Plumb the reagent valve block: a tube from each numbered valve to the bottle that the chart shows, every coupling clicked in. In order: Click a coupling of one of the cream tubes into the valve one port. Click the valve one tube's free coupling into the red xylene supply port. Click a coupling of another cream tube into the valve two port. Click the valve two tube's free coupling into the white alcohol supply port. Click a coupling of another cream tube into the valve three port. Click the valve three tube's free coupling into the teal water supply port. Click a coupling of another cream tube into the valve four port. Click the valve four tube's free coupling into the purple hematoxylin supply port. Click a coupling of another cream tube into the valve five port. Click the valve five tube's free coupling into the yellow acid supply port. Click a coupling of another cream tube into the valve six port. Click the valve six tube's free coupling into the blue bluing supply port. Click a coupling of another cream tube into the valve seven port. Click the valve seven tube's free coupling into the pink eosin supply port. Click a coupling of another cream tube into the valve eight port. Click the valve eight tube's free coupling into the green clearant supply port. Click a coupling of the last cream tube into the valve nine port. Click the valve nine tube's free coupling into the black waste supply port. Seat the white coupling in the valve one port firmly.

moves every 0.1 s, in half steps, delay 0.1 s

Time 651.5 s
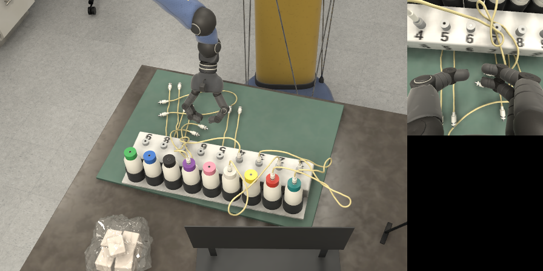C550 R469865565487586451403500525022t500477658i515521660m485522660e397750665

R501476513503520488500
R501478513505532481500i500502500
R500486509507544475500
R501490508508556473500
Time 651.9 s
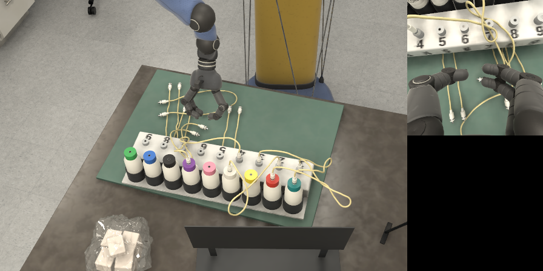C550 R469862567489590457413512548025t500475658i515523660m485524660e396749666

R501494508509566470500e509506490
R501494508511574469500e509506490
R502492510511578469500e507514491
R500496511510580472500e507516491
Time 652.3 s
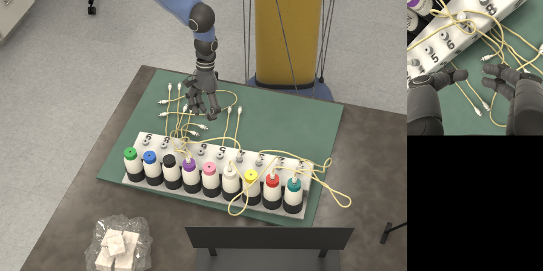C550 R468861568490594467449523583026t500475658i515523660m485524660e398750664

R500500509510580474500e511516486
R501502508512580477500e515494485
R503502507513580479500e522480480
R503502507512578482500e525472478
